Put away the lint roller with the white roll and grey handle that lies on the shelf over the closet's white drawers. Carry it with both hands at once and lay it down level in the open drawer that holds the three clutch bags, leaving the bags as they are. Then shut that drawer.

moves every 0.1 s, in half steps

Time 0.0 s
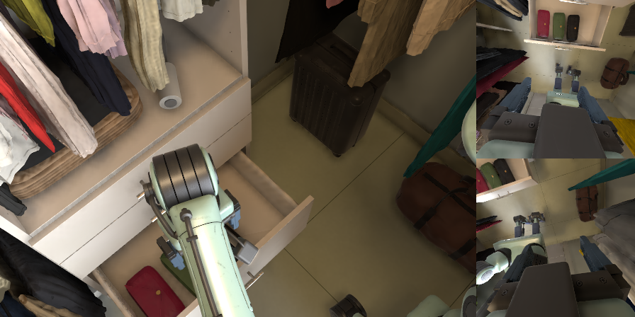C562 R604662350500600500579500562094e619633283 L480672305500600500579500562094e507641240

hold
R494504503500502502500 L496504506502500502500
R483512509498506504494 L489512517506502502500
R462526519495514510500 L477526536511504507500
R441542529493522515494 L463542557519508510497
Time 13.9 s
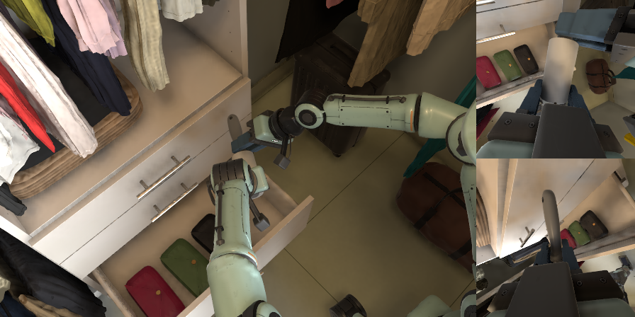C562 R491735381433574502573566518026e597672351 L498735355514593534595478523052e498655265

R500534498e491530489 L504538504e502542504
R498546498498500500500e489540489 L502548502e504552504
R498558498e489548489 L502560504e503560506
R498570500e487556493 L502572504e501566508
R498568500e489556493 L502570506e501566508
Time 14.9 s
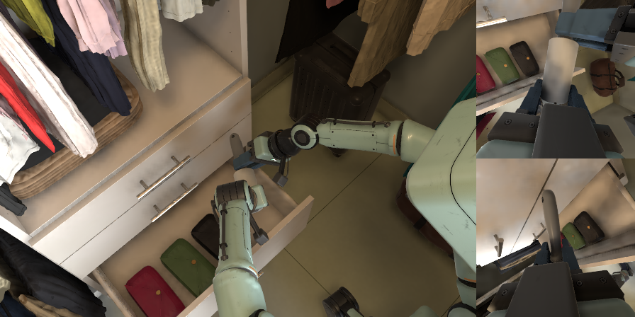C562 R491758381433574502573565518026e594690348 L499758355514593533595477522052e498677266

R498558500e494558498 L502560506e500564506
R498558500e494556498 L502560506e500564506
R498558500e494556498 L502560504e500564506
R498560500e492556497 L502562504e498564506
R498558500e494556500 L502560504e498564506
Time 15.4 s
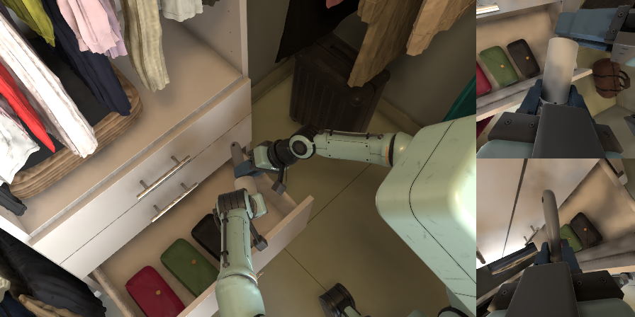C562 R491770381433574502573566518026e593701347 L498770355514593534595478522052e498689266

R498556500e494554500 L502558506e498562506
R498556500e494552500 L502558504e498560506
R498554500e494550500 L502556504e498558506
R498554500e494548500 L502556504e498556506
R498550500e494546500 L502552504e498554504
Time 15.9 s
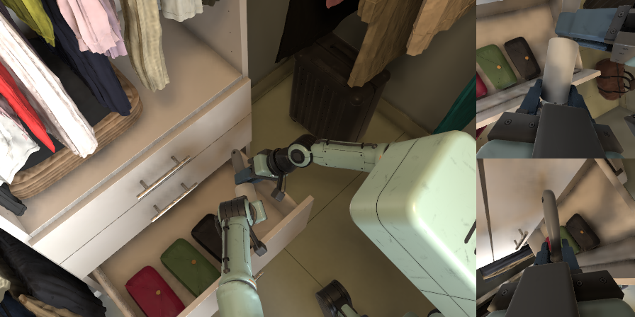C562 R491781382433574502573566518026e592712347 L498781356514593534595477522052e498700266

R498550498e494544498 L502552504e498552504
R498546498e494540498 L504548502e498550504
R500540498e496534496 L504542502e498544502
R500528498e496524496 L504532502e500532504
R500516498e496512496
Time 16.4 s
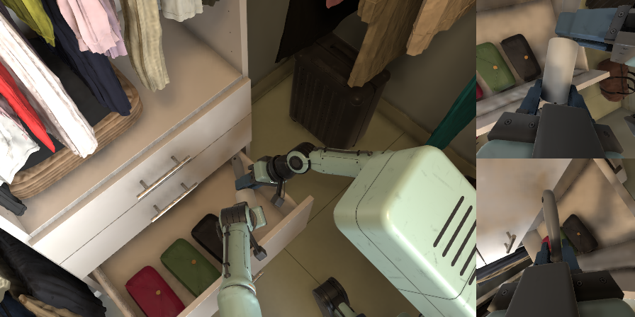C562 R491790381433574502573566518026e592719347 L498790355514593534595478522052e497709266

hold
hold
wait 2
R498506500498496498496 L506508504496498498496
R496512500498492496500 L509514507490494495500
R496522500498484494500 L515526509481490490500
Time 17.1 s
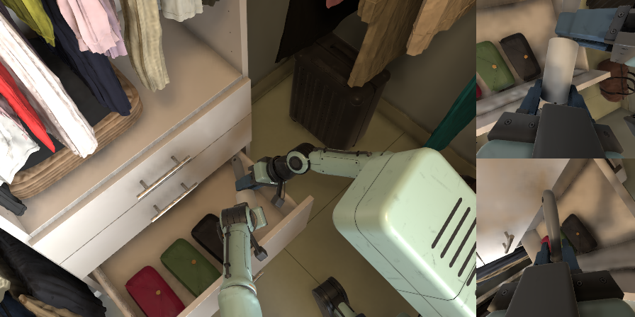C562 R491791381433575501574565518026e591720347 L499791355514593533595477523052e497710266

R494528500500476494500 L519536510473486486500
R494534500501470492500 L523542512469484481500
R494538498501468492500 L525546514468482477500
R494540498501466490500 L525546514468482475500
R494540498501466490500 L525546516470482475500
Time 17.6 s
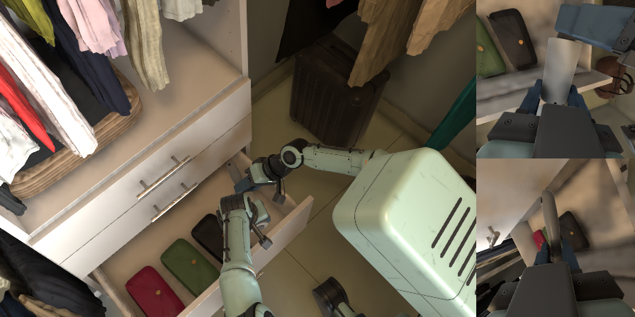C562 R491797381438578491573562531027e588728351 L502797357521596519589473537052e497717276

R494540498501466490500 L525546516470482473500
R494540498501468490500 L525546516472482474500
R496542498501468490500 L525546518472482472500
R496542498501468490500 L523546518474482472500
R494544500503470492500 L518548520478484472500
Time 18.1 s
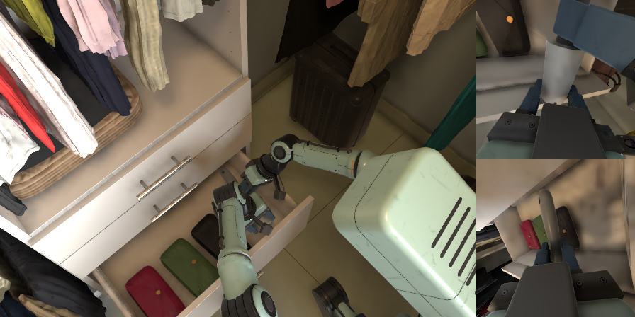C562 R490806381447582478567556549026e581738354 L507806360538592504576467556052e497729287

R492548503504476494500 L512552521484488477500
R487556509 L502560522491490483500
R483562515504494500500 L494566524497494492500
R480568518504500502500 L486572525502494498500
R478570520506504504500 L482576525504496502500
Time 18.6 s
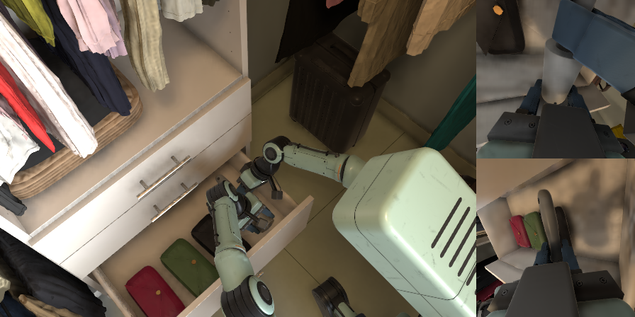C562 R487817383451584475562553558026e575748356 L507817363547588501568463563052e496742293

R476572522506506504500 L480576526506496504500
R476574522506508504500 L480578526505496506500
R476574522506508504500 L478576526507496507500
R476576522506508504500 L478576526507496507500
R476576522506506504500 L478574526507496507500
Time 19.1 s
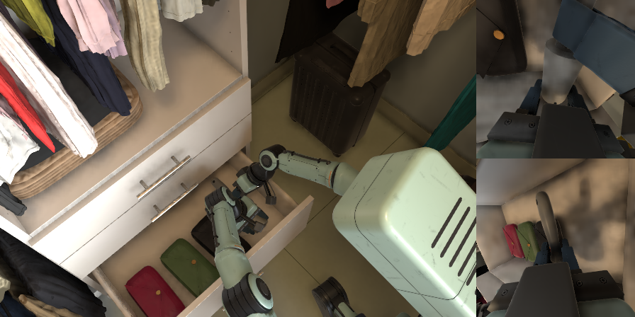C562 R483830387447582480561553558026e571758356 L503832368544590505568463563052e496752297

R478578522506508504500 L478574526507496507500
R478578524506508504500 L478572526507496507500
R478574522506508504500 L478568524509496507500
R480564520 L480556522507496507500
R485552513504506502510 L485542517
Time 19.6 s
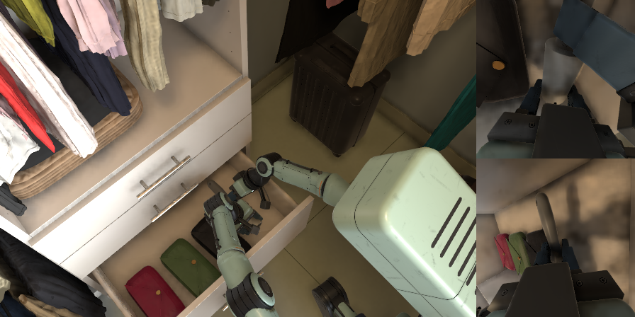C562 R479844392444581485561553558026e565772354 L499846372540591510568463563052e497765300

R491534507502504502508 L491526511504498504500
R500518506 L496514504
R507494507 L498506500502500502500
R517474507 L500504500
R523446508 L504508502
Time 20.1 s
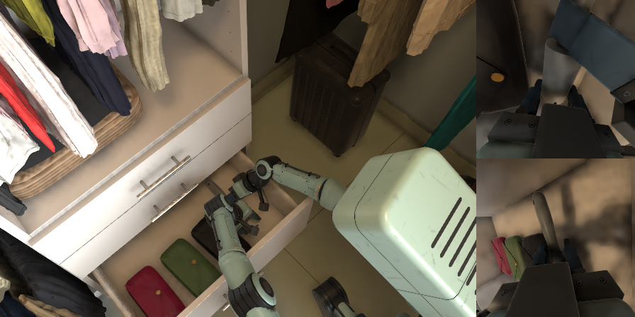C562 R478847392443581486562553558034e565775353 L498849374539591512568463563052e498768301

R525418508 L510514505
R521390508 L515522507
R519366512 L519528508
R512366503 L519528508
R515370507 L515524507
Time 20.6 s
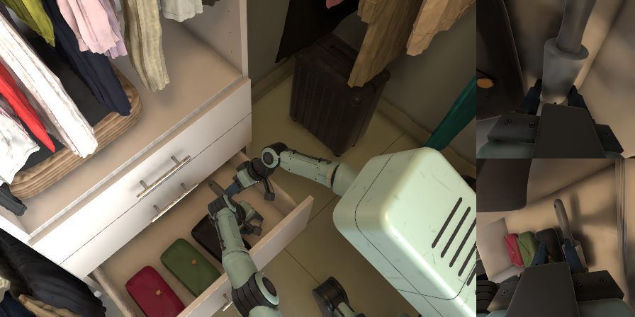C562 R482827394443581487562553558034e571758356 L500853375539591512568463563052e500772302

R538386525 L511518507
R561406539 L510514505
R570432546
R563452541 L506516502
R542472528
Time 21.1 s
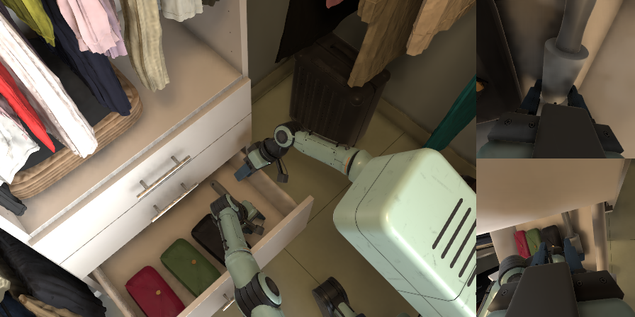C562 R492809400443581487562553558034e579747357 L501854376539591512568463563052e501774302

hold
hold
hold
hold
L504510500502500500509
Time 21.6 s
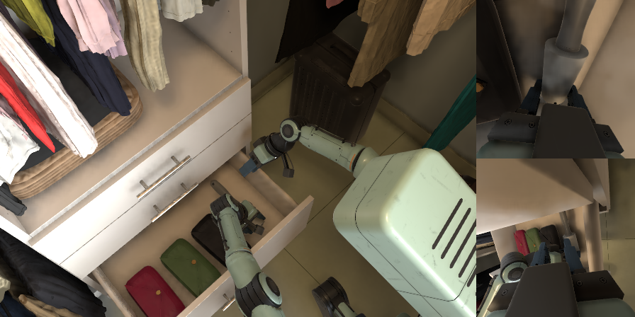C562 R495807402443581487562553558034e580746357 L501854376539591512568463563052e502775303

L504508498
L504506498
R500500500
hold
hold
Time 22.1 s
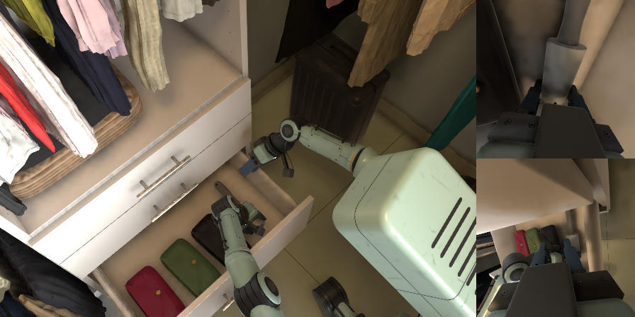C562 R495807402443581487562553558034e580746357 L502855376539591512568463563053e501773302

R507494491502500498500 L500500500498500500510
R514488479504500496496 L500498500498500500504
R525476462509500493500e545432488 L496494500
R537468445513502491496 L490484497500500500500
R546460430515502489500 L481466490
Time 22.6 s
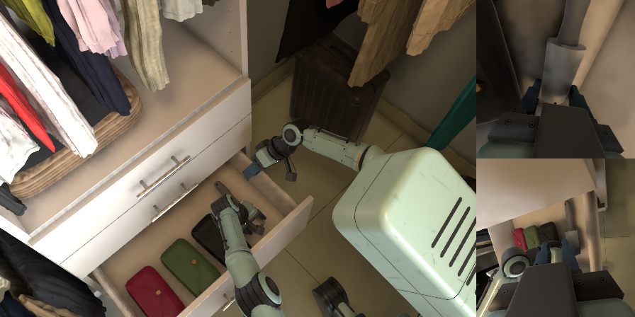C562 R498804397445583490563550559026e585738356 L502854375539591511568463563057e501774302

R555458420517502487496 L475444484
R559458415517500485500 L482420476498502498500
R562462411519500484500 L494400471494502496500
R562466409517500483500 L511388467491504491500
R562470407519502484500 L525380464489506489500
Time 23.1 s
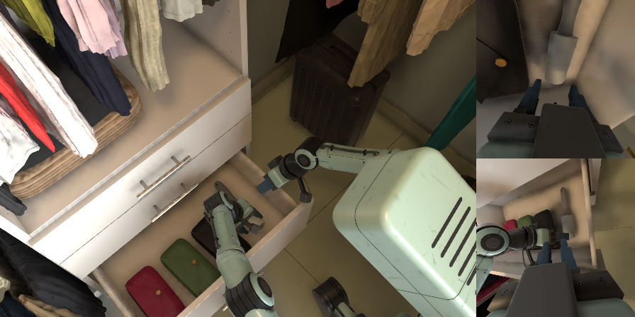C562 R508797381453588501568536564022e595716345 L499840371540591510568463563057e496759299

R564476407519502484500 L533376463489506489500
R564480405519502484500 L537376461489506489500
R564486407519500484500 L535376461493508493500
R562494409517500483500 L529380462496510498500
R557504414517500483500 L513386461509516513500
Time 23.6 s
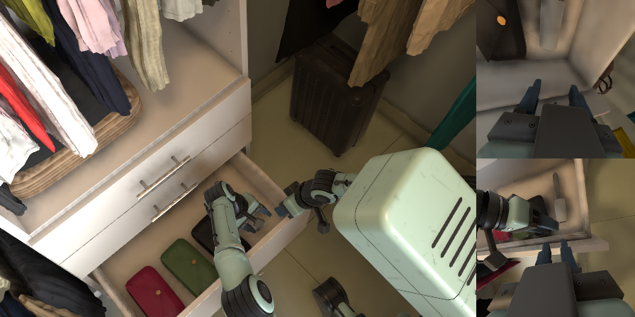C562 R519793365461591512572521567022e603702330 L505818365546589503568463563057e496741293

R550514424517502485497 L497394462522524526500
R541530441515502487500 L479402458531528537500
R530546458513502489500 L466410451535528541508
R516562477511500491500 L457418436529522533500
R507574491509500493500 L450426422520514522508
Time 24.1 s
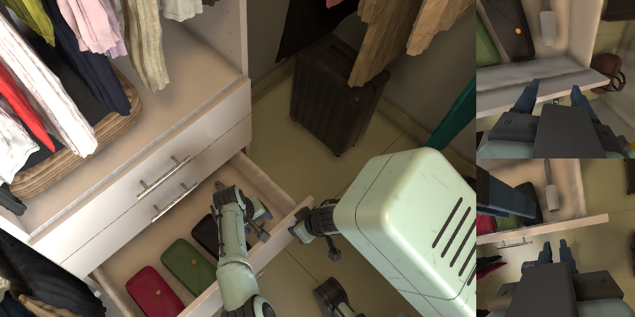C562 R528799352471593523573507568019e604699326 L502797355528595513585470544065e497718277

R500578498509500493500 L447432409509508511500
R500576502506500495497 L444434403504504504506
R498562502 L444436401
R500548502504500498500 L448438403500500500503
R500528502 L456450420
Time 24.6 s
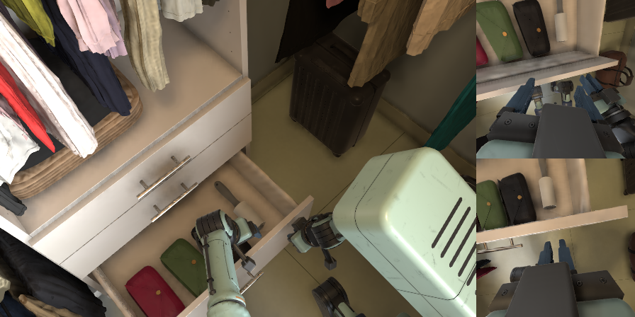C562 R528812352474593527573501568016e596704332 L491784337524596517587472539080e496706258

R500514502502500498500 L467462437
L479478462
hold
hold
hold
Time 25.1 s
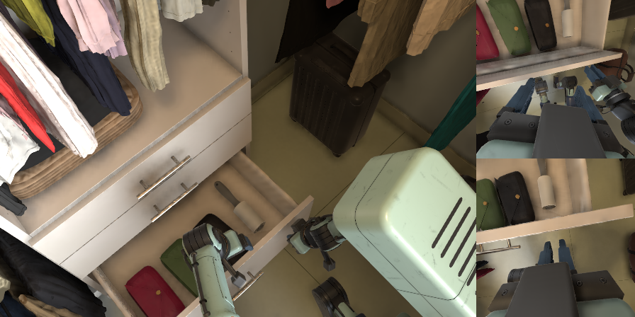C562 R528814352475593528574500568016e594705332 L487779329524596517587472540080e497703251

hold
R496500504
R491500509
R482500519502500502500
R476500528
R465500541504502504500
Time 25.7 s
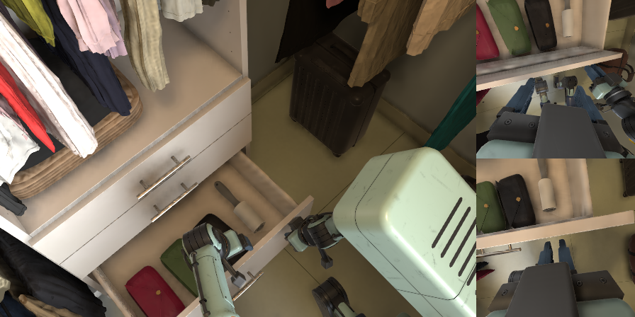C562 R527814354474593528573500568016e593706333 L487779329524596517587472540080e497703251

R454500552505502506500
R440502565509500509500
R429502578513500511500
R425500582513500511500e465540531
R423500584515500513500e463542529
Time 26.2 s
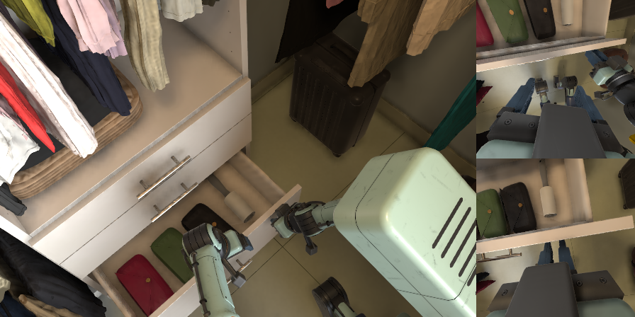C562 R517814365470590533574500568016e587711337 L487779329524596517587472540080e497703251

R421500586515500513500
R421498586515500513500
R421498584515500513500 L500498500
R423498584515500513500
R421498584515500515500
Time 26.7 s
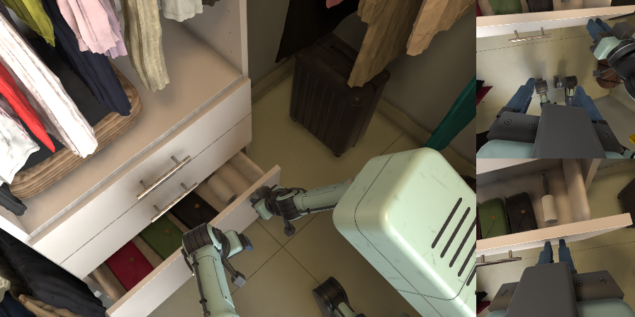C562 R500814383462583542574500567016e579720342 L487778329524596517587472540080e497703251

R421498584515500515500 L500500500
R423496584513500513500
R427496580513500513500
R436496571511500511500
R445496560511500511500
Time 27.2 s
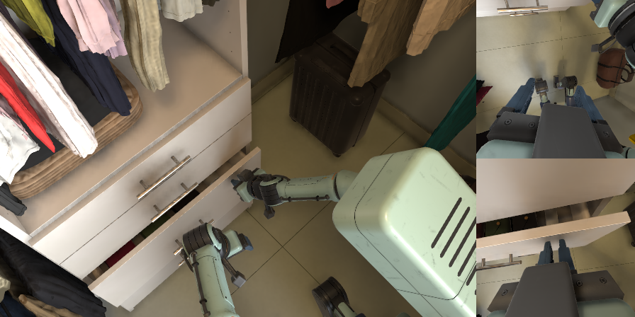C562 R487814397456576548574500568016e571730346 L487778329524596517587472540080e497703251

R458498547
R467500535505500506500
R476500526504500504500
R482500519
hold
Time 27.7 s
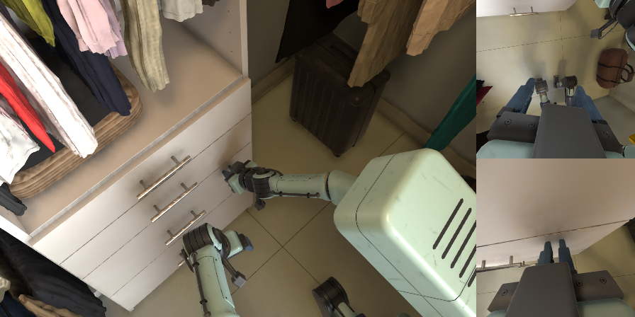C562 R480814405453572551574500568016e567736347 L487778329524596517587472540080e497703251

hold
hold
hold
R496498506504500502504
R502498498504500502519
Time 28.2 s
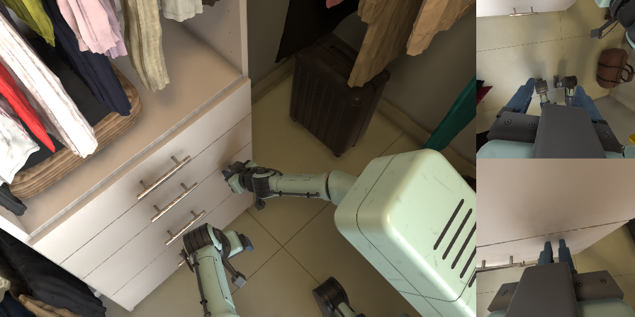C562 R480814405453572551574500568016e567736347 L487778329524596517587472540080e497703251

R515494483
R520490455500498502521
R547486446500500500500
R559478439500500500521
R562472433
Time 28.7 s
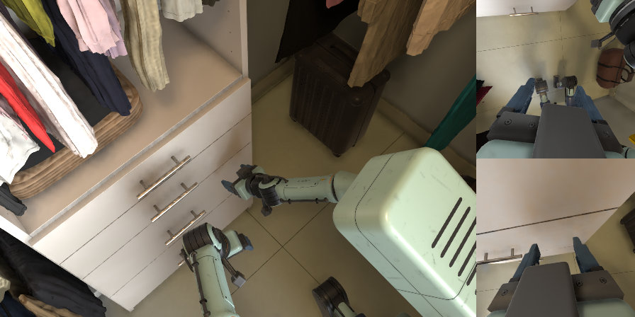C562 R486812399452571552574500567075e571728344 L487778329524596516587472540080e497703251

R560468433500500500505
R551472444
R540478457
R524488474
hold
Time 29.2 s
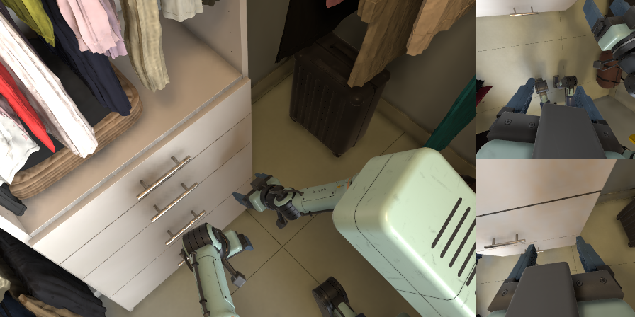C562 R495806388452570553574500567080e579718341 L487778329524596517587472540080e497703251

hold
hold
hold
hold
hold
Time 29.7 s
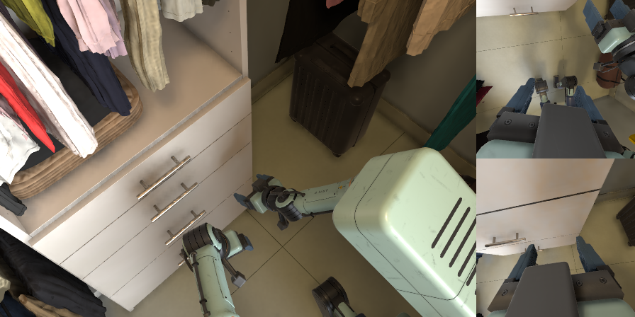C562 R496806388452571552574500567080e580718341 L487778329524596517587472540080e497703251

hold
hold
hold
hold
hold
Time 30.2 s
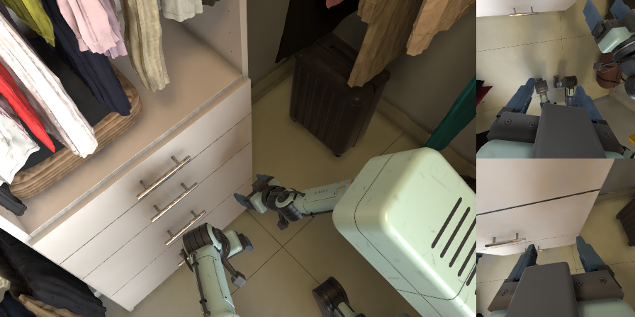C562 R496806388452571552574500567080e580718341 L487778329524596517587472540080e497703251

done
